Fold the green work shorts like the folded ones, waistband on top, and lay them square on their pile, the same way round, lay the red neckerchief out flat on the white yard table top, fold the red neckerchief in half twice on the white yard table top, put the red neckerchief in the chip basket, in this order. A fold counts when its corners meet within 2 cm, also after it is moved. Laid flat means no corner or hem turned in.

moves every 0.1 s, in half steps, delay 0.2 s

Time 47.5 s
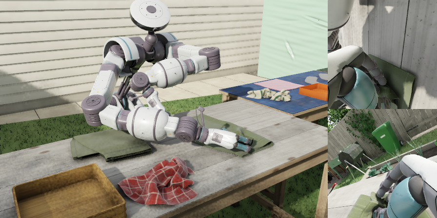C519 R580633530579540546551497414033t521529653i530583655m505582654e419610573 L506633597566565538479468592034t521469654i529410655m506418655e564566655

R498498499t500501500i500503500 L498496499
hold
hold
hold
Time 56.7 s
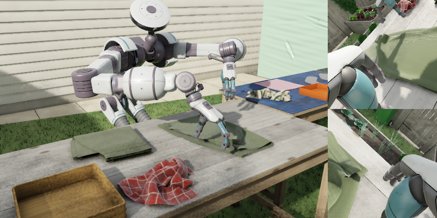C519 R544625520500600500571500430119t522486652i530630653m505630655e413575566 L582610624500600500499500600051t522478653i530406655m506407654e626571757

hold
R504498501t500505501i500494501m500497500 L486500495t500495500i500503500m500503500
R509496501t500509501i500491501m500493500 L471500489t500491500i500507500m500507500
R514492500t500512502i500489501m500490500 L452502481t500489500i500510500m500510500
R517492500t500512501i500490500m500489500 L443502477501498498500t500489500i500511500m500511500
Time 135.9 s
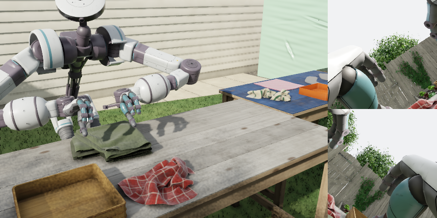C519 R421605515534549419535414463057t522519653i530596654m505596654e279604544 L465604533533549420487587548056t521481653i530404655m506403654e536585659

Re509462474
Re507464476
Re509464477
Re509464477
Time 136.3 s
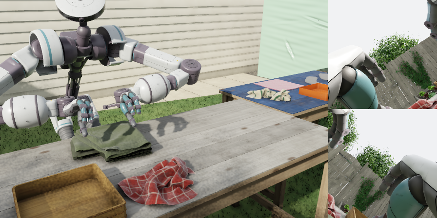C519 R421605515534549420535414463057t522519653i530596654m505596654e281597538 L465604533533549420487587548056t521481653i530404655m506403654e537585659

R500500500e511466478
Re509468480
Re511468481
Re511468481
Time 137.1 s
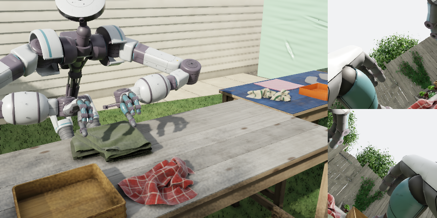C519 R421605515534549420535414463057t522519653i530596654m505596654e285584530 L465604533533549420487587548056t521481653i530404655m506403654e536585659

R507498493505500503500t500503500i500497500m500497500 L513490492506500502500e507476500
R514496488510498507500t500507500i500493500m500493500 L529480484514500505500e512456501
R521494481517496510500t499510500i500490500m500490500 L546468474521498508500e518436503
R526492477522496513500t499511500i500490500m500490500 L555464468529498511500
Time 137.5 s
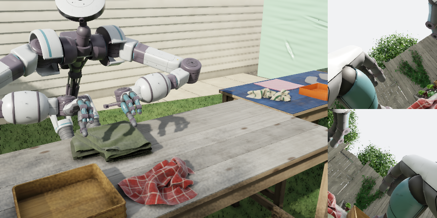C519 R422605514533551421537416461054t522520653i530595654m505595654e285584530 L466603532532552421487586550056t521481653i530404655m506403654e537584659

R529490476524496515500t500502500i500499500m501500500 L559460466532496510500
R528492481524494515500t501511498i500493498m500497499 L559464466532496510500e513422499
R526494484524494515500t500499500i500498500m500498500 L560468464532498510500e512422501
R522494486524496515500t500502501 L560472464532498510500e508422499
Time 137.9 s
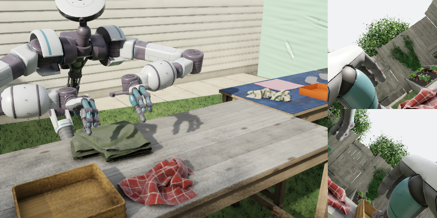C519 R427604510530565430545426450037t521529653i530586654m506587654e287580527 L477597526530568433480573565056t521481653i530404655m506403654e540571660

R519496491524496515500t500504500i500498500m500499500 L559478466532498510500e501430491
R518494496525496513500t502518496i500490498m500495499 L559484466530498509500
R514496500526498511500t499500500i500500501m500499500 L560490464527502510500
R512500504529502511500t499495501i500503501 L561496465525506510500
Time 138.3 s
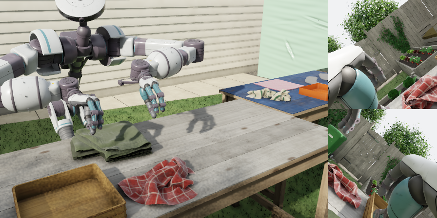C519 R431604508525578443554440441028t522535653i530582654m506584654e291576524 L489593519526583450475556579056t521481653i530404655m506403654e542556659

R513504506529506511500m500502501e533484482 L563500466523508509500e498458496
R513506509529508511500 L563502466523510509500e496456492
R514508512531508512500i500501500 L561502465522510511500e493462485
R512512514531508512500 L561504465522510511500e491470479
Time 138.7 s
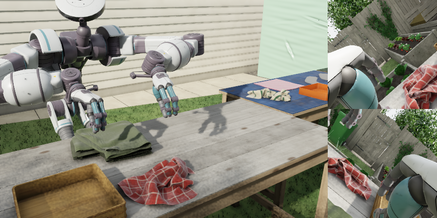C519 R433605510518590459556457429028t521534653i530582654m506583654e295573522 L501593513520592465475539589056t521481653i530404655m506403654e541547658

R515512513531506512500 L557504464520510509500e488474472
R514516512529506511500 L554502465521510508500e486474468
R512520511529508511500 L549506469520510509500e485484465
R511524513531508512500 L546510466519510508500e483492458
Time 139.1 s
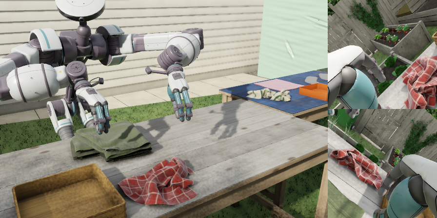C519 R436607513508597479555478420029t521533653i530583655m506583654e303571518 L512594506511597479480523595056t521481653i530404655m506403654e540540654

R512534514531508512500 L549510461517510507500
R512550518530506514500 L551516460515510506500
R510558517526506511500 L545518464513510506500
R507556515523504509500 L535518471510508507500
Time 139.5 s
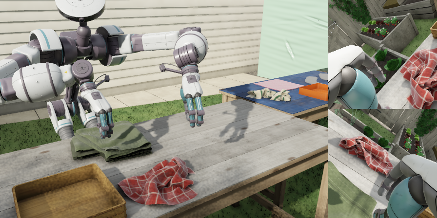C519 R438613517500600499552499414029t521533653i530583655m506583654e310573516 L522596500505600492486509599056t521481653i530404655m506403654e536538645

R505546511517504507500 L523516482508506506500
R501534508513502506500 L513508489506504502500
R499518504 L505506496
hold
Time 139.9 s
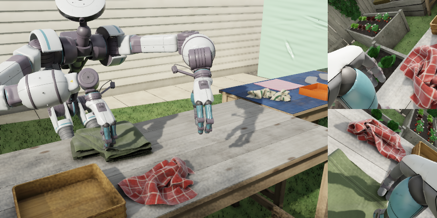C519 R439624520494599514548515414029t521533653i530583655m506583654e315578516 L528599494500600499491501600056t521481653i530404655m506403654e532542637

R500500500 L500500500500500500500
hold
hold
R500502500
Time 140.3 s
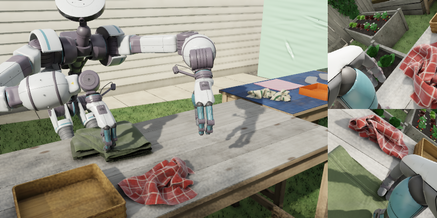C519 R439625521493598516548517414029t521533653i530583655m506583654e316579516 L529599494500600500492500600056t521481653i530404655m506403654e532543635

R500506500
R500510500
R500510500500502500500
R502510501e501498498
R502512501
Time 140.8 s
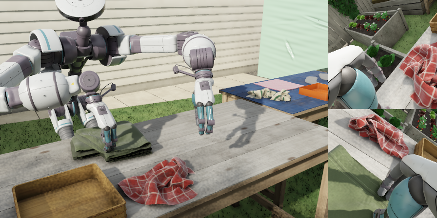C519 R439626521493598516548517414029t521533653i530583655m506583654e316579516 L529599494500600500492500600056t521481653i530404655m506403654e532543635

R501512498
R500498500
hold
hold
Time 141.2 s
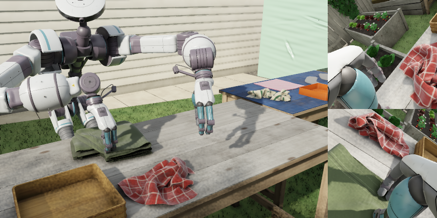C519 R439628521493599515548517414029t521533653i530582654m506583654e316579516 L529599494500600500492500600056t521481653i530404655m506403654e532543635

hold
hold
Rm500501500
hold
R502502497
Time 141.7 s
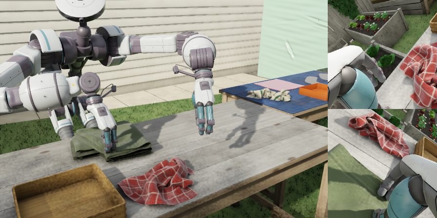C519 R439627521493599516548517414029t521533653i530583654m506583654e316579516 L529599494500600500492500600056t521481653i530404655m506403654e532543635

R502502494
R502502494i501501501
R502502494m500501501
R502502494
R502502494i500503500
